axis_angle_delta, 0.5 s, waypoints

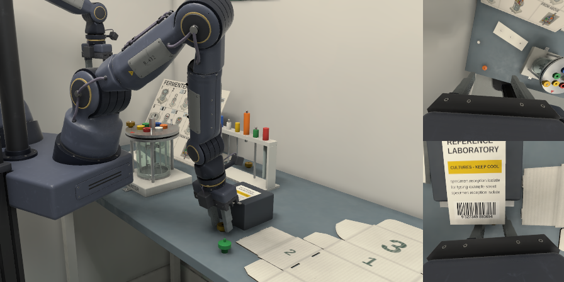R 199 -452 781, 25 -7 -97, -28 -96 0, 35. L 462 184 1072, 0 0 -100, -13 -99 0, 82. Base. Camera -710 -932 1290, 84 47 -27, 49 -87 0

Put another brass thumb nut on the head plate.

right position: 0.0 0.0 -0.2; rotation: -0.10 0.06 -0.99 0.6; gripper: 0.0
left position: 0.0 0.1 0.0
base: 0.0 0.0 0.0
